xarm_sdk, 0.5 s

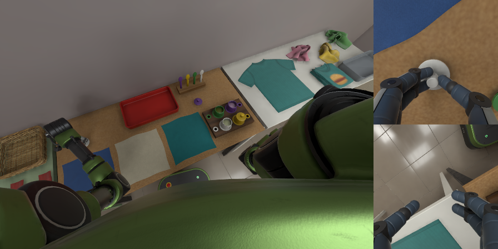R 223 -656 164, 0 0 -100, 32 95 0, 50, tips 0 -34 146, 12 33 147, -12 33 147. L 476 514 33, 0 0 -100, 43 90 0, 7, tips 0 11 145, 12 -12 146, -12 -15 147. Base. Camera 91 -16 795, 40 -10 -91, -25 -97 0
right.set_servo_cartesian([223.3, -655.9, 163.8, -179.8, 0.2, 161.6])
right.set_gripper_position(336)
right.move_thumb(0.0, -34.2, 145.6)
right.move_index(11.5, 32.8, 146.7)
right.move_middle(-11.5, 32.6, 146.7)
left.set_servo_cartesian([475.9, 514.0, 33.2, -179.8, -0.1, 154.5])
left.set_gripper_position(50)
left.move_thumb(0.0, 10.9, 145.4)
left.move_index(11.5, -12.4, 146.5)
left.move_middle(-11.5, -14.9, 146.7)
base.move(0.0, 0.0, 0.0)

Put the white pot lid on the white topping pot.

right.set_gripper_position(334)
right.move_thumb(0.0, -34.4, 145.7)
right.move_index(11.5, 32.5, 146.7)
right.move_middle(-11.5, 32.3, 146.7)
left.set_servo_cartesian([475.8, 509.3, 84.5, -179.9, -0.1, 154.3])
left.set_gripper_position(0)
left.move_thumb(0.0, 0.9, 141.4)
left.move_index(11.5, -5.9, 144.0)
left.move_middle(-11.5, -5.8, 143.7)
base.move(0.1, 0.1, 0.0)
